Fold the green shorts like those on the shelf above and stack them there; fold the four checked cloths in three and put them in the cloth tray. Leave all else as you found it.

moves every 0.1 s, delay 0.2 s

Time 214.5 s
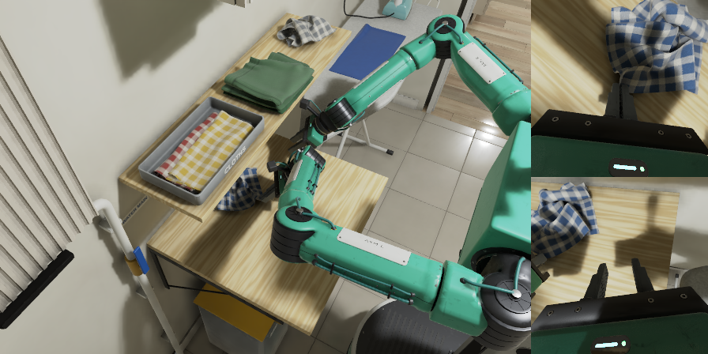C550 R518752497435575511517500599038e630669526 L497766453439579501502500600002e514685370

R492502493501499502500 L502496486500509500500
R492503493500499502500 L502498486500508500500e493492483
R491503493500499502500 L502498486500508500500
R491503493500499502500 L502498486500509500500
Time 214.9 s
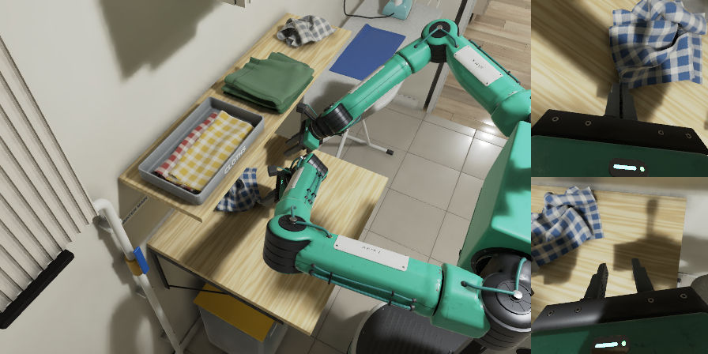C550 R514754495433574511516500599038e627671525 L497765447439579509514500599002e510682362

R491502493500500502500 L501499485500509500500
R491503493501500502500e489505495 L501499486500509500500
R491503493501499502500e489504495 L501499486500509500500
R491502493500499502500 L500499486500509500500
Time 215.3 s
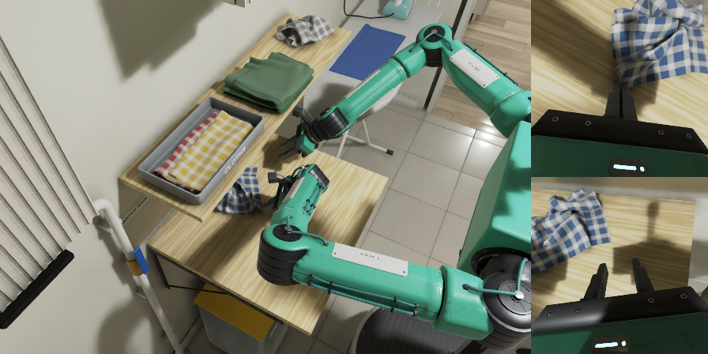C550 R510756492431572511515499599038e624674524 L498765442441579517527500596002e507679354

R492502494 L501499489500508500500
R495502495500499501500 L502500492500506500500
R497500498 L501499495
hold
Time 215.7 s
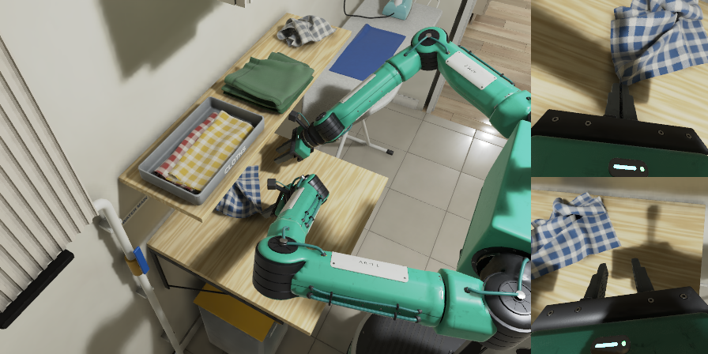C550 R507757490430571510514500599038e621676522 L498765438443579522537500593002e506678347

hold
hold
hold
R498500499501499500500
R495501500501498500500 L500499500
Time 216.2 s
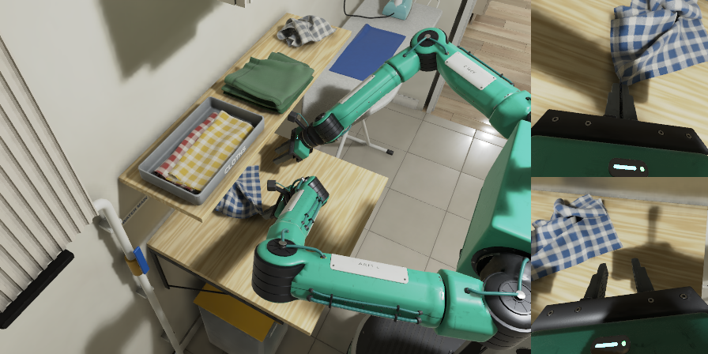C550 R506757490430571510514500599038e620676522 L498765437443579522537500593002e506678346

R491504501500497500500 L500499500500501500500
R488505501500496500500 L501499500
R487507500500495500500 L501499501
R487507500500495500500
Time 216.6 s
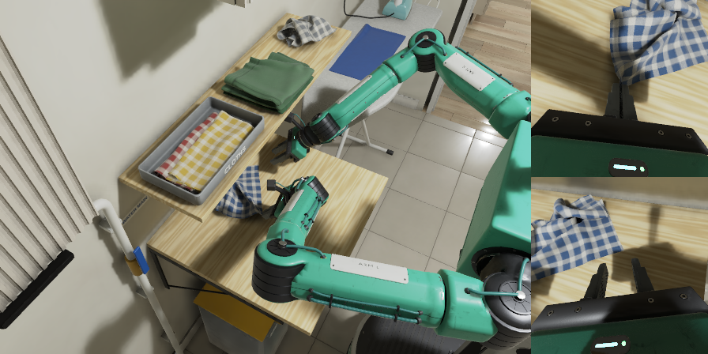C550 R503759491430571507510500600038e618676521 L498765438443579523538500593002e506678346

R488507501500495500500 L501499501
R488507501500495500500 L501499502
R489508500500495500500 L501499502
R489508499500495500500e487504491 L501500502501501500500
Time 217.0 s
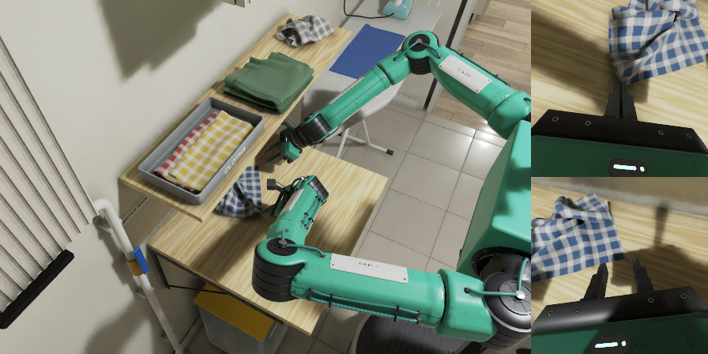C550 R496763492429571501501500600038e613676518 L498764439443579523538500593002e506678347

R489509499e489511493 L502500503
R490510499 L501500504
R492507499 L501499504
R496506499 L501500502
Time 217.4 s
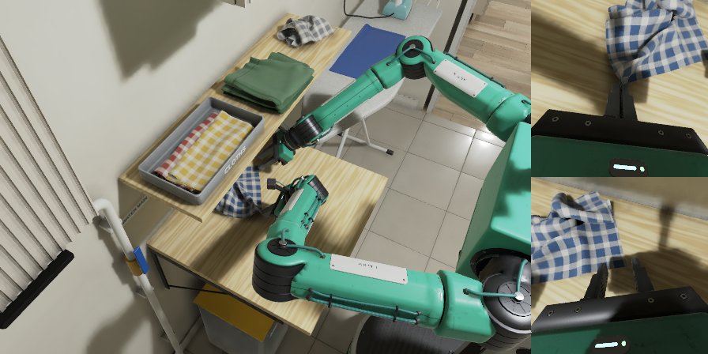C550 R492766492429571498497500600038e608679515 L498765440443579524538500592002e506678348

R498502499
hold
L501499499
hold
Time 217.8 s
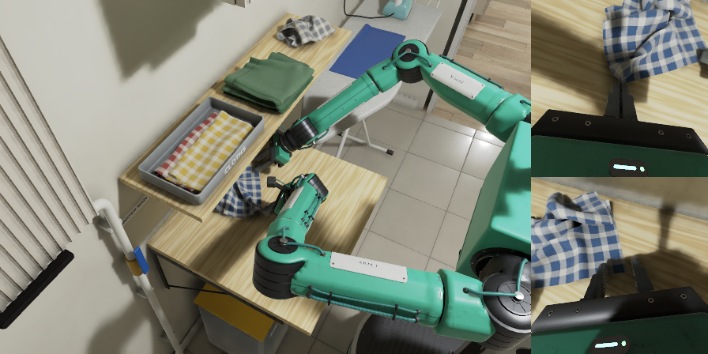C550 R490768492429571498498500600038e607680514 L498765441443579524538500592002e506679349

hold
hold
R502499499
R502500499
R502500499
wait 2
R501499499
R499500499
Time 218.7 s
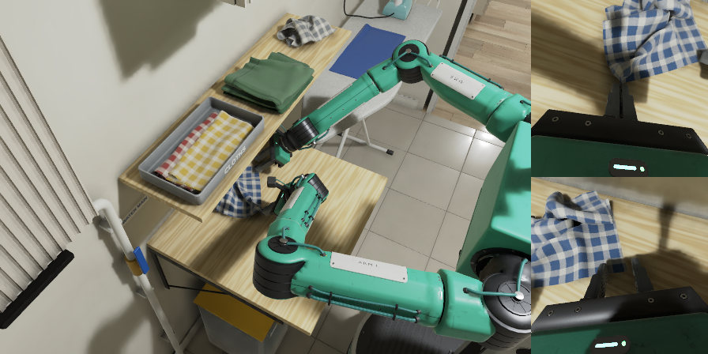C550 R490768492429571498498500600038e607680514 L498765441443579524538500592002e506679349

R498500499
R499501498
R499500498
R500500499
R500500499
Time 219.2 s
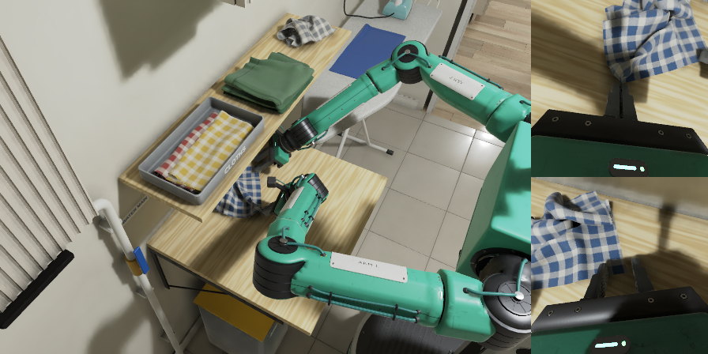C550 R489769492429571498498500600038e606681513 L498765441443579524538500592002e506679349

R500501499
R499501498
R500501499
R500501499
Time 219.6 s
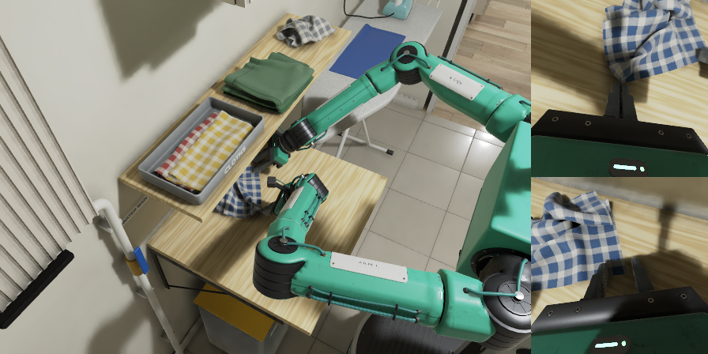C550 R489769492429571498498500600038e605681513 L498765441443579524538500592002e506679349

hold
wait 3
R501501499500500500462
hold
hold
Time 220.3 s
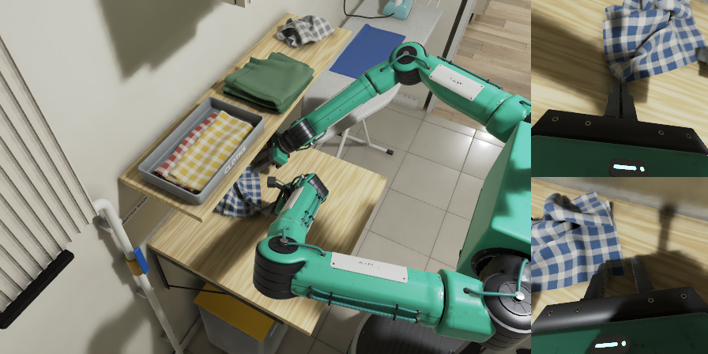C550 R488769492429571498497500600038e605681512 L498765441443579524538500592002e506679349

R502501500501500500500
R502502500
hold
R501503500
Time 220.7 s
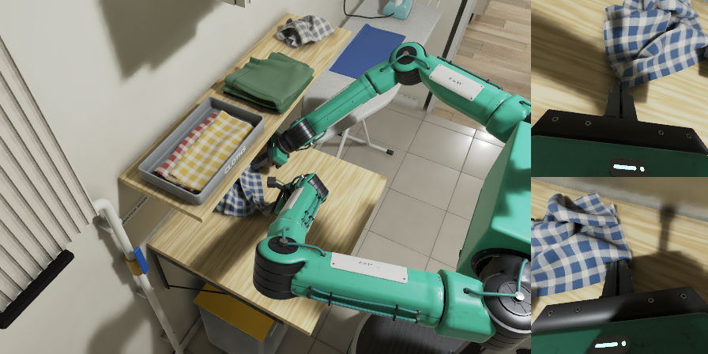C550 R488769492429570498497500600002e605681513 L498765441443579524538500592002e506679349

hold
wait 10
R503501497 L501499499500501500500
R505499493500501499500 L502498497500502500500
R507496489 L503497495500503501500e499496496
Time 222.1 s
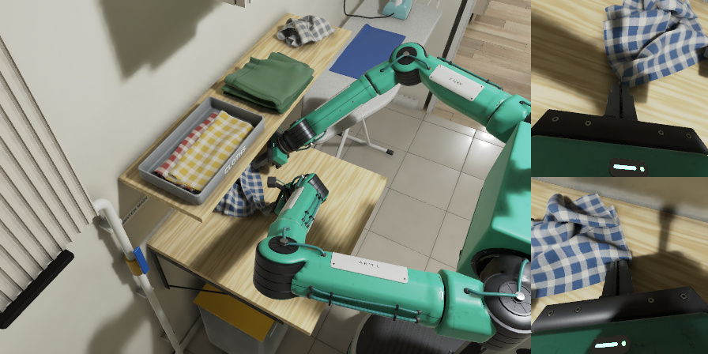C550 R488769492429570498497500600002e605681513 L498765441443579524538500592002e506679349

R510493485500501499500 L505495493500505501500e499492495
R513489482500502499500 L505494492500507500500e498492490
R516488481500503499500 L505493490500508500500e498495487
R517487482500503499500 L504492488500508500500
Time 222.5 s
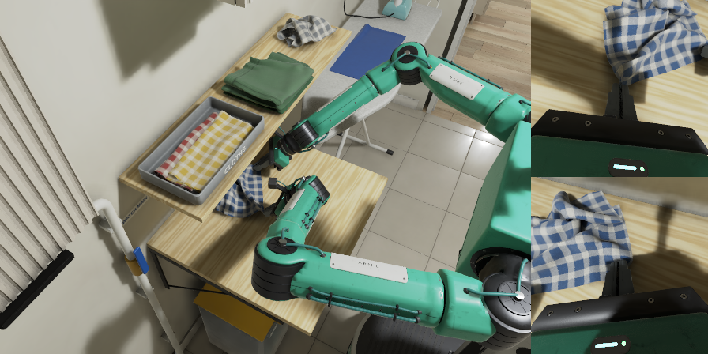C550 R491768487430571499499500600002e607681514 L499764439444579527544500590002e505676346

R519488482500503499500 L505491488500508500500
R519487484500503499500 L504489487499508500500
R520489484500503499500 L504489487499508500500
R520488484500504499500 L502489486500508500500
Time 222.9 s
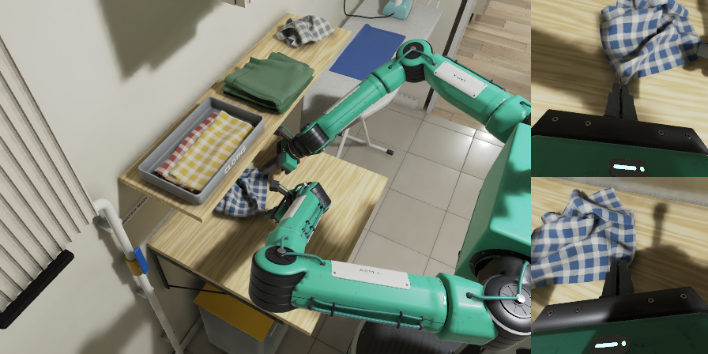C550 R498763479431572503504500600002e612681517 L501761434448579533554500584002e504672337

R521488484500504499500 L502488486500508500500
R520487484500503499500 L503487486500508500500
R518486484500503499500 L503486487500507500500e500488480
R518485484500503498500 L503486487500506500500e501487482
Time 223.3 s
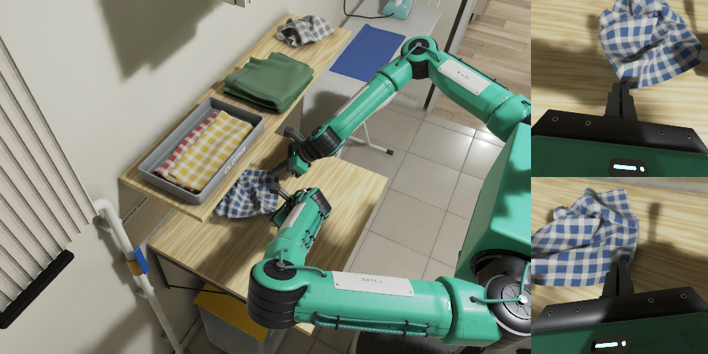C550 R507758473432573506509500600002e615679519 L502756429452579539563500577002e504669328

R517485484500502498500 L504486488500505500500e502487485
R517484485500502498500 L504485488500504500500
R515482485500502498500 L504483489500504500500
R515481484500502498500 L504483489500504500500
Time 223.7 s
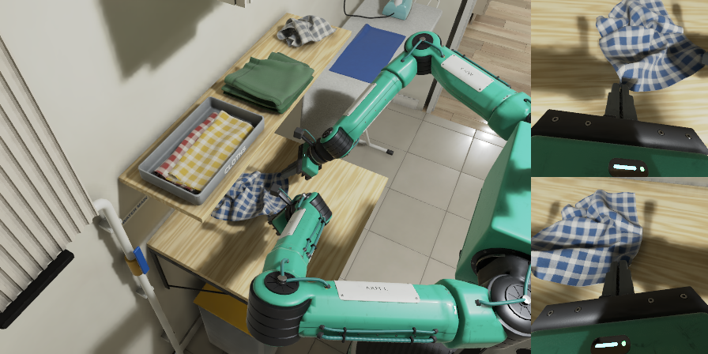C550 R514752466434575508512500599002e615675520 L503750424456579543570500572002e505663320

R514481484500502498500 L504482489500504500500
R514480485499502498500 L503481489500504500500
R513480485499502498500e497485497 L503481489500504500500
R512479486500502498500e496484496 L503480489500503500500
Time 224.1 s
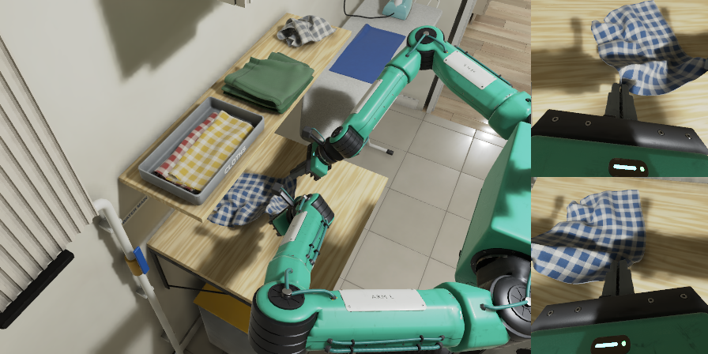C550 R520743459437577510516500599002e615670519 L504742418459579546574500567002e506659312

R511478486500502498500e495483494 L503479489500503500500
R510478486500502498500e496485495 L502479489
R509477487500502499500 L502477490499502500500
R508480489500502499500 L501479492e506486490
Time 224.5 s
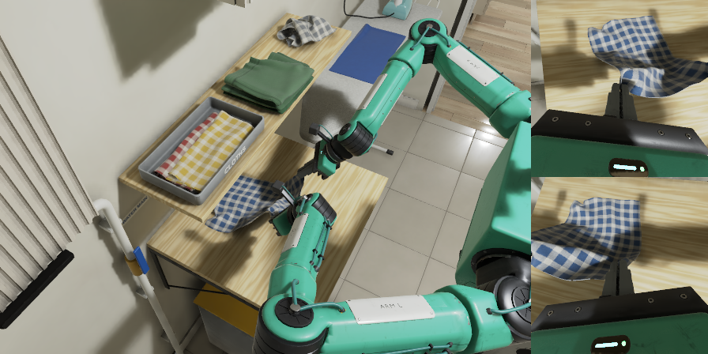C550 R525734453439579512518499598002e614663517 L505734414461579547577500564002e509653304

R506482491 L501483494e505488492
R504487494 L501487495e504493494
R503491496500501500500 L501490496e503496495
R502494497 Le501498498
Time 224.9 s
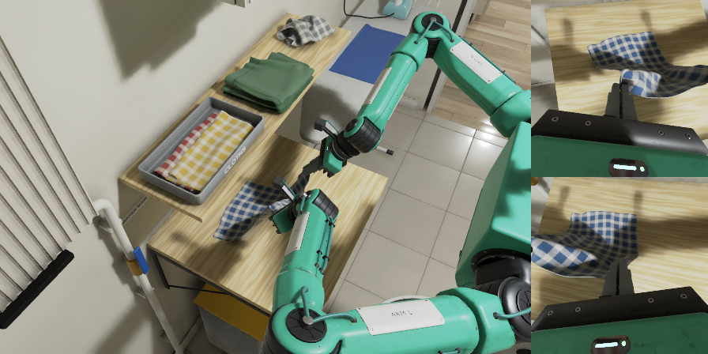C550 R527727450440579513520499598002e613659516 L505727411461579547577500563002e511649300

L501497500
hold
hold
hold
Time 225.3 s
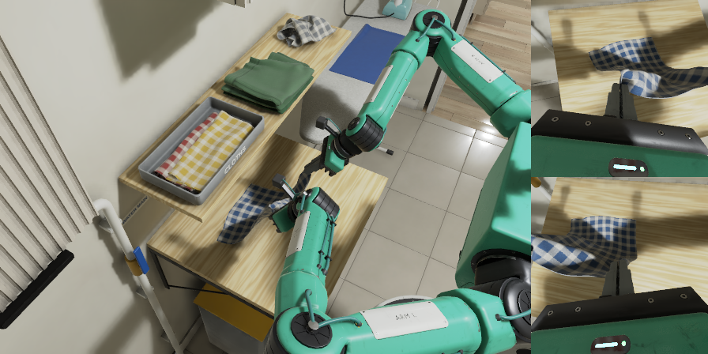C550 R527725449440579513521499598002e612658515 L505725411461579547577500563002e512648299

hold
R501499501 L502499500
hold
hold
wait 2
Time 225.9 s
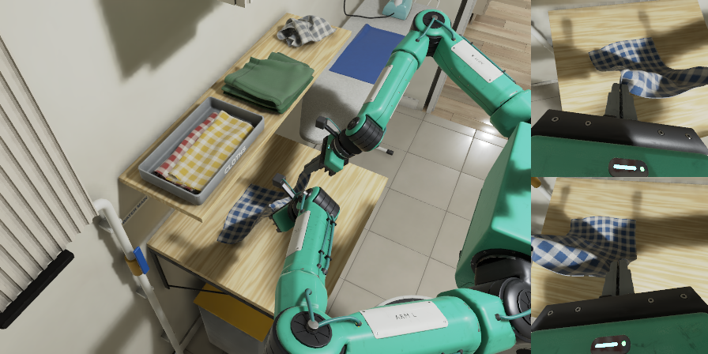C550 R527726449440579513521499598002e613658515 L505725411461579547577500563002e512648299

R503501499 L503502499
R505504497 L504504497500501500500
R507507495499500499500 L505507495
R508509493 L506509494
R510511491 L508513492
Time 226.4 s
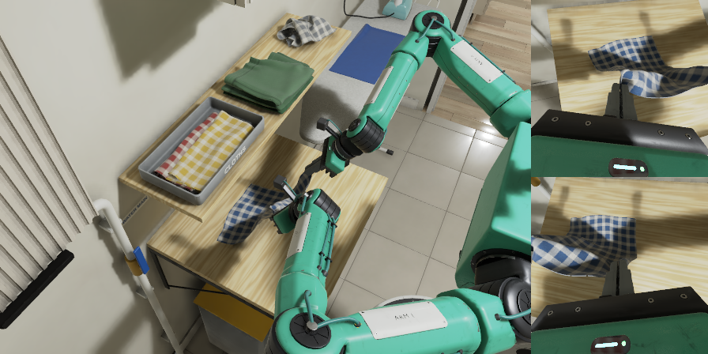C550 R529728448441580513521500598002e612659515 L506727409462579547578500563002e511649299

R512514490 L509515491499500500500
R513516490500500499500 L510516491499500499500e498507499
R513516490 L510516491499501499500
R513515491499501499500 L510517491
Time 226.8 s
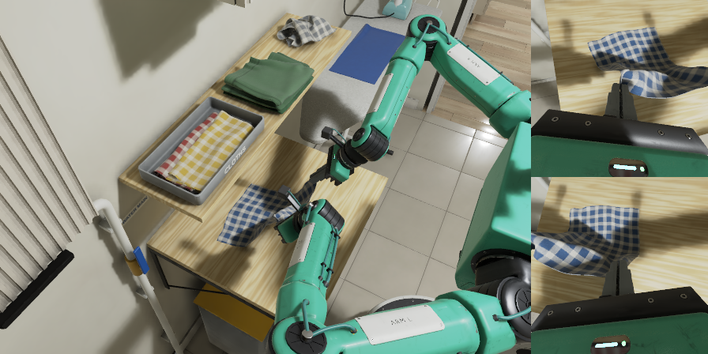C550 R533733444441580513521500598002e610662514 L509733406462580547578500563002e511653297

R512516490499501499500 L510517491499501499500
R512516490 L510516491
R512516491500500498500 L510516491499500499500e498516498
R512517492 L511517491499500499500e497521494
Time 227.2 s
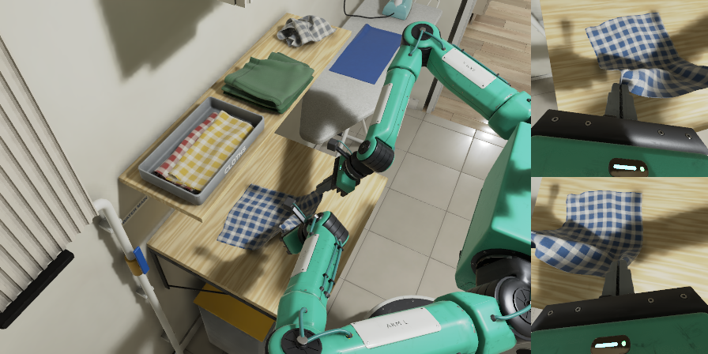C550 R538741439443581512521500598002e607667513 L513741402464581546578500562002e510657296

R511517491499501498500 L511517491499501499500e498519494
R511517491 L511517491499501499500e499515497
R512517491500500499500 L511517491
R512517492500500499500 L511517492498501500500
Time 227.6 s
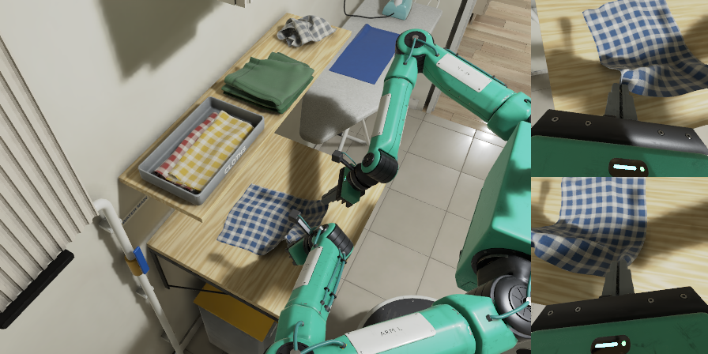C550 R542748436445583512522501597002e604672512 L517748398465582545579499562002e509665293

R512516492500501498500 L511517492498501499500
R512517492 L512516492
R513517493499501499500 L512516492499500499500
R513516493499501499500 L512516493e499517498
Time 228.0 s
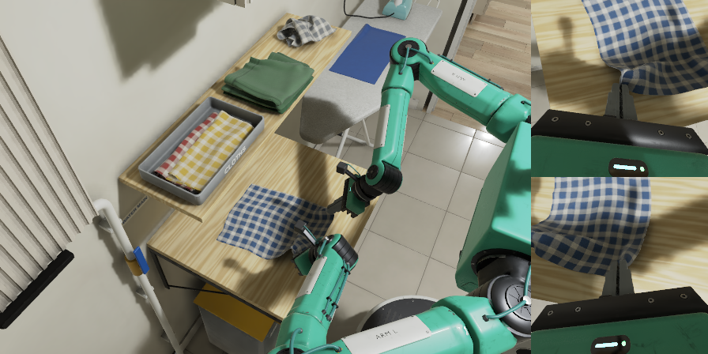C550 R546755433447584513523500597002e601677509 L521755395467583544579500561002e509670293

R513516493 L512517493
R513516492500501499500 L512516492499500500500e500521497
R514515492 L512515493
R513513493 L512513494
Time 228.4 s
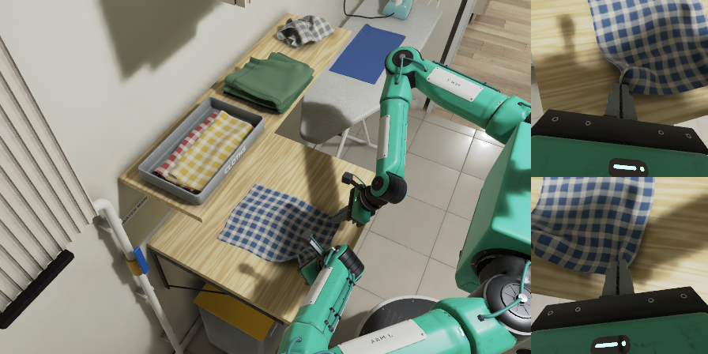C550 R552763429448585513524500597002e599684508 L527763391467584543579500561002e509678292

R511511495 L510511495
R508508497 L508508496
R506505498 L506505497
R503502499 L504502499
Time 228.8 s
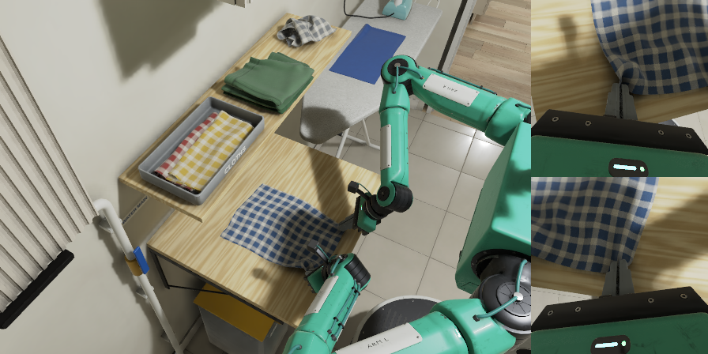C550 R556767427448585513524500597002e598689506 L530768389467584543579500561002e509683291

hold
hold
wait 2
R502499500500500500540 L502499500500500500540
R502499500500500500540 L502499500500500500540
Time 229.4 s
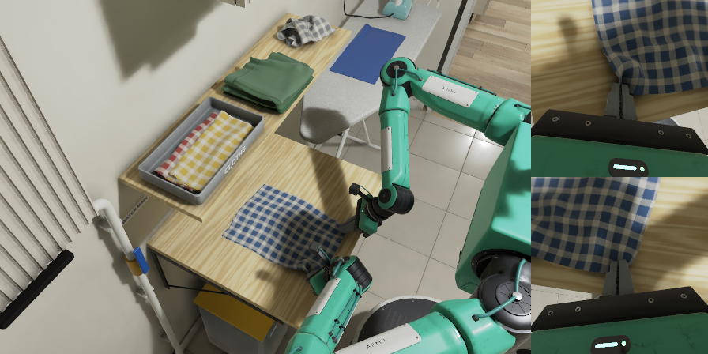C550 R556768427448585513524500597002e598689506 L530768389467584542579500561002e509684291

R501499500500500500536 L501500500500500500540
L501500500500500500523
L501499500
hold
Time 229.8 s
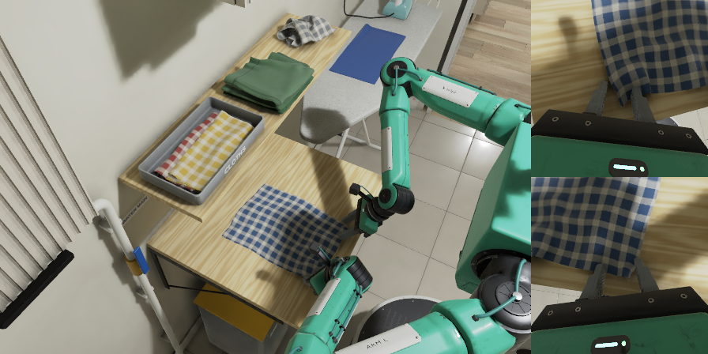C550 R556768427449585513524500597050e598689506 L530769389467584542579500561050e509684291

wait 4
R503495500 L502495499
R505490500 L503490497499500500500
R506486501499502500500 L503485496498501500500
R505484501498505499500 L503484497498502499500e500484497
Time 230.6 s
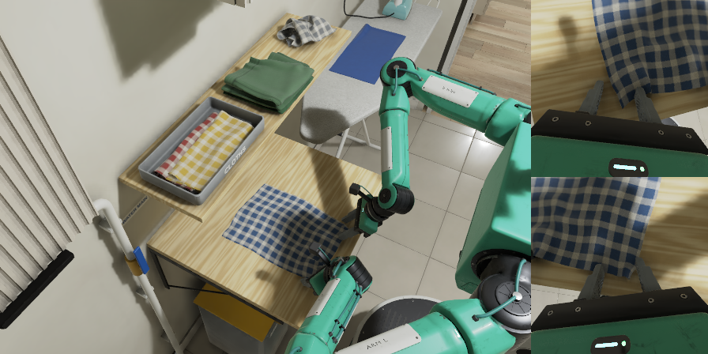C550 R557767427449585513524500597050e598688506 L531767388467584542579500561050e510683290

R503487503495509498500 L501486499497506499500
R501491504492513497500 L500491501495509500500
R499494505490515497500e509501508 L498493504494510500500e499490504
R497494506490515497500 L497494505493510500500e499496504
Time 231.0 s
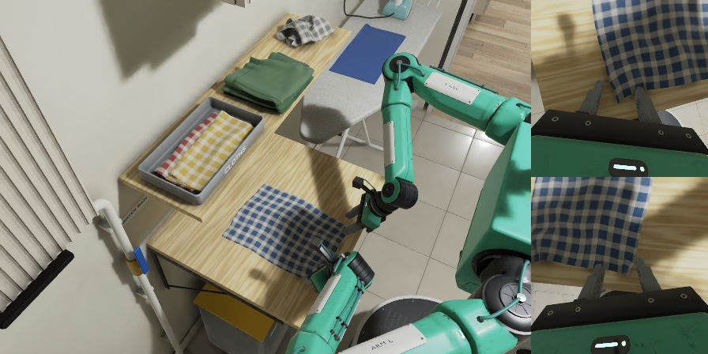C550 R558761427452586513534505594050e600687508 L531762387470586541583502556050e510676289

R496495506491515497500 L496494505494510500500
R496495506491515496500 L496494506494510500500
R495496506490515496500 L495494507494510500500
R494496507490515497500 L494496507494510500500
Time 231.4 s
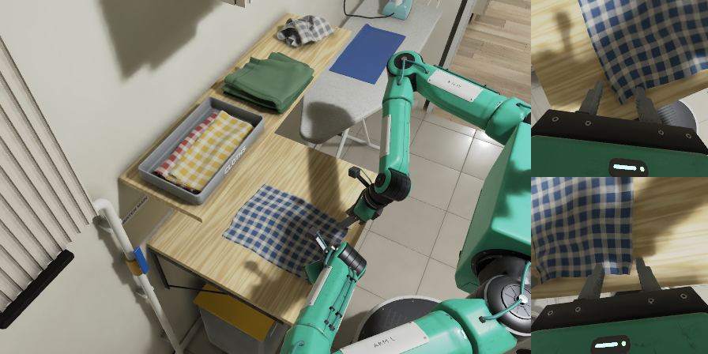C550 R556759430459590511554515583050e604688511 L529760389476590537590506543050e509673291

R494497508491515497500 L494497507494511500500
R493497507491515497500 L494497507494511500500
R493497506490515497500 L494497506494510500500
R494498506490515497500 L494497506494510500500e497493511
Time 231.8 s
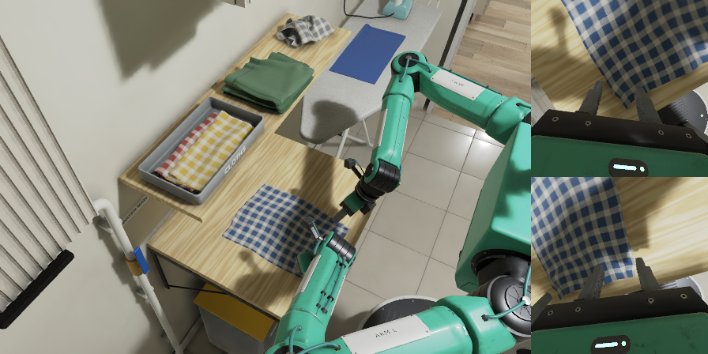C550 R553758433465594506572522566050e608690514 L526758392482593532596509527050e508667296

R494498506491515497500 L495498505494510500500e497500508
R494499505491516497500 L495499504494510499500e498501509
R495500504492516496500 L495500503495511499500e498496507
R495500505494516496500 L494499504497511499500
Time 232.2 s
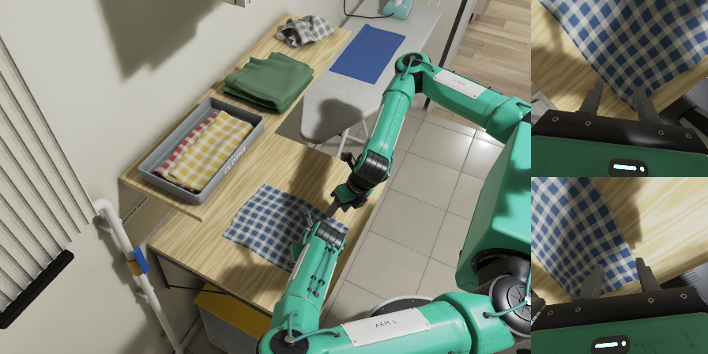C550 R550758435471596500587526541050e611692516 L523758395487596526599511510050e507665300

R494499505495516496500 L495499504497511499500
R494501504495517495500 L494501503497511499500
R494501505495517495500 L493501503497511498500
R494502505496517495500 L494501503497511498500
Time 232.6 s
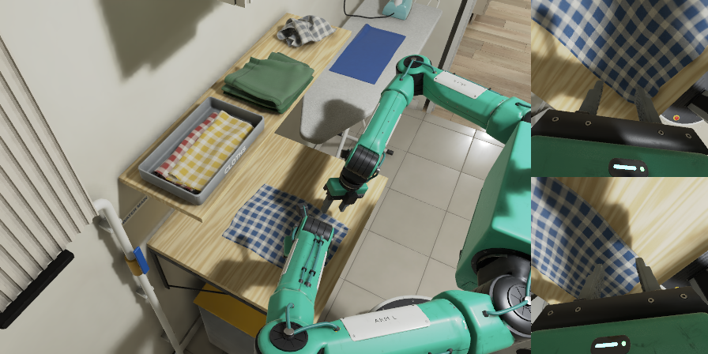C550 R547758437478597497596523517050e612695516 L520758396493597523599509493050e507664302

R494502505496517495500 L494501504497511499500
R494502504495516495500 L494502504497511499500
R494503505495516496500 L494503503497511498500
R495503505495517496500 L495503503497511498500
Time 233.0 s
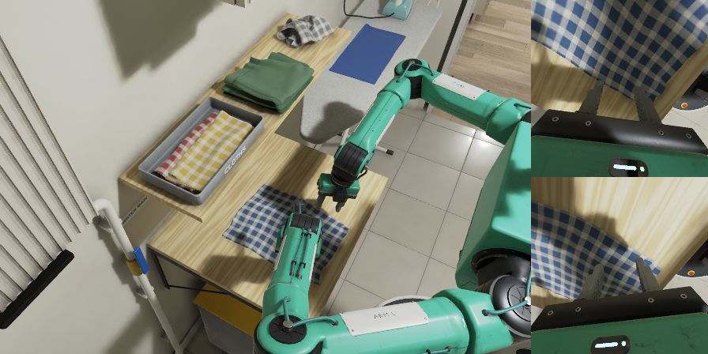C550 R544759439484599496598515491050e611697515 L517759398498598520597506477050e506663305

R496504504495517495500 L496504502497511499500
R497505503495517495500 L497505502498511499500
R498505502495517495500 L498505501498511498500e498503510
R499506501496516496500 L499506501497511498500
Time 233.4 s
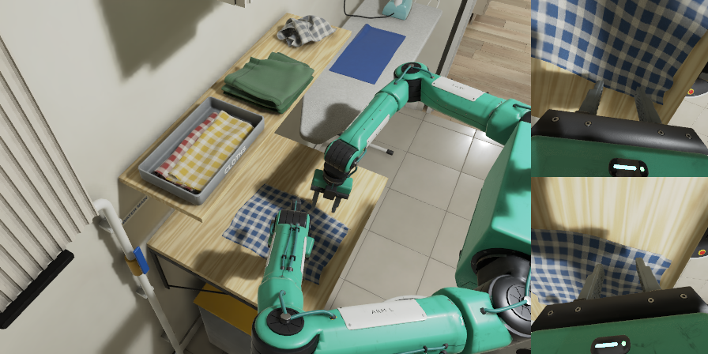C550 R542761441489599492595508469050e611700514 L515761399503599516593503463050e506665308

R499511500497511497500 L500510501498508499500
R500515499498506498500 L501515501499504500500
R501515499 L502515500
R501511499 L501511501
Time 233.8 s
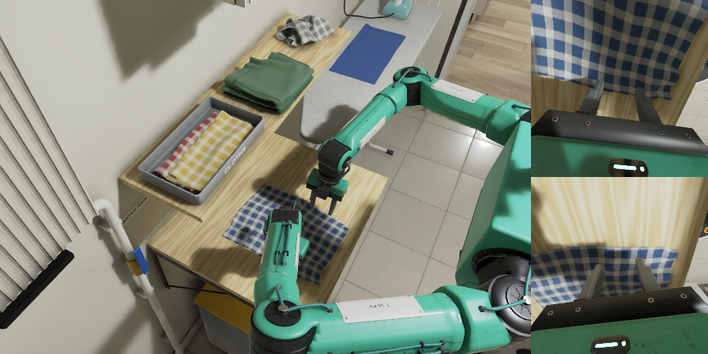C550 R541765441493599488587500451050e611704513 L514765400507599512587500451050e505667311

R501506499 L501506501
hold
R501499500
hold
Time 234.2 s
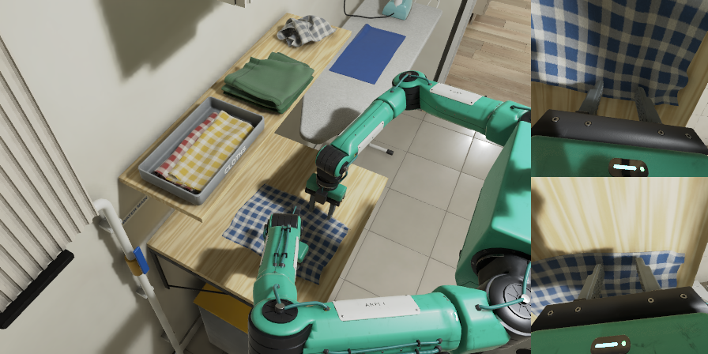C550 R541769441493599488587500450050e611705512 L514769400507599512587500450050e504669313

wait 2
R500500500
R499501500 L500501500
R500503500 L500502501
R500503500 L501502501
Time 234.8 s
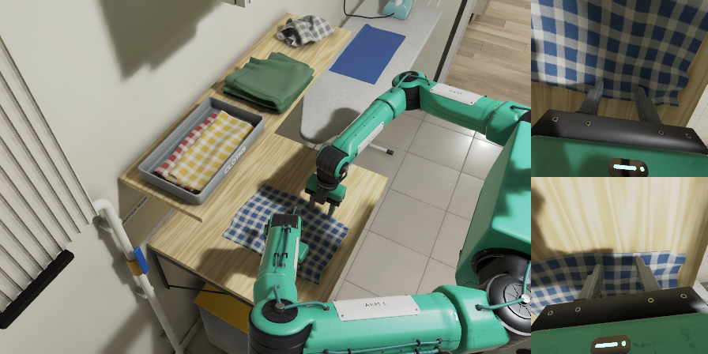C550 R540770441493599488587500450050e611705512 L514770400507599512587500450050e504669313

R501503500 L501502500
R501502499 L501502500
R501503499 L501502500
hold
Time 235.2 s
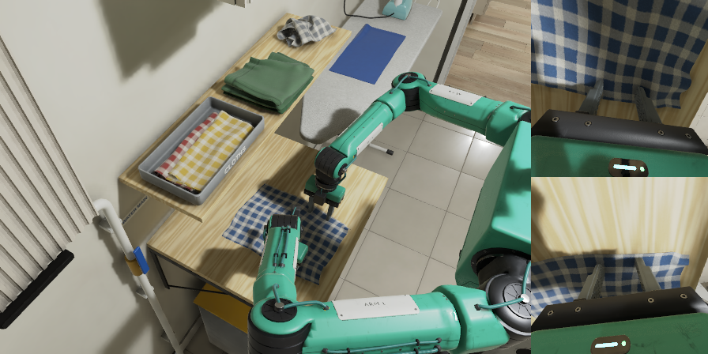C550 R540771441493599488587500450050e611706512 L514771400507599512587500450050e504670313

L501502500
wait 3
R502503500500501500490 L501502500500500500490
R502503500500501500490 L501502500500500500490
R501502500500500500490 L501502500500500500490
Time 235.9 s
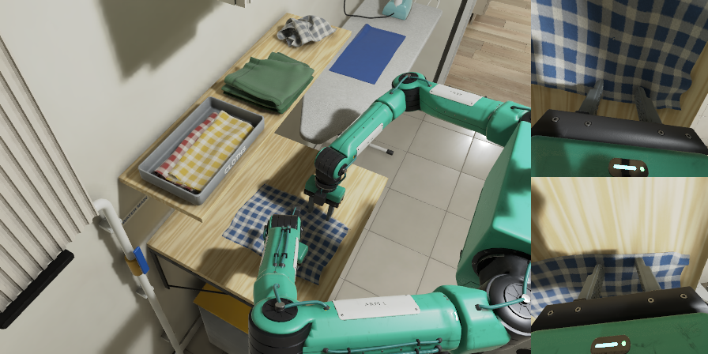C550 R540771441493599488586500450041e611706512 L514771400507599512587500450045e504670314

R501502500500500500490 L501502500500500500490
R501503500499500500490 L501502500500500500490
R502503500499500500490 L501502500500500500490
R502503500500500500490 L501502499500500500490
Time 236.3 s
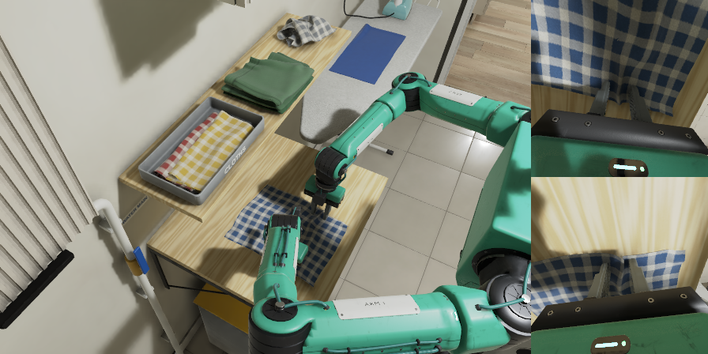C550 R540771441493599488586500449022e611706512 L514771400507599512587500450030e504670314

R502503500500500500490 L501502499500500500490
R502502500500500500494 L501503499500500500490
R502503500500500500494 L501502500500500500494
L501502500500500500495
